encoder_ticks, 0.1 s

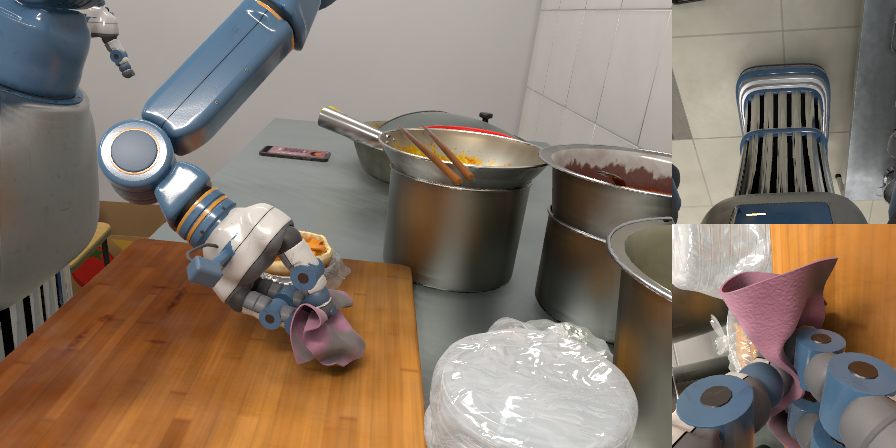R joints 97 61 -44 122 156 88 41, -258 -561 86, -18 -83 -53, 11 51 -85, 0, tips 0 -7 117, 16 9 120, -16 10 120. L joints -39 47 -18 101 -8 42 121, 447 -21 211, 0 0 -100, 0 -100 0, 115, tips 0 72 116, 15 -71 117, -15 -71 117. Torso joints 254. Camera -788 -607 360, 94 5 -34, 8 -99 8
3150,2747,1552,3437,3824,3053,2509,0,0,-7,117,16,9,120,-16,10,120,1608,2582,1846,3199,1961,2530,3428,115,0,72,116,15,-71,117,-15,-71,117,254

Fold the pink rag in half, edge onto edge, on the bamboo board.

3161,2759,1554,3449,3815,3070,2503,0,0,3,111,15,3,117,-15,2,117,1608,2582,1845,3199,1961,2530,3428,115,0,72,116,15,-71,117,-15,-71,117,254
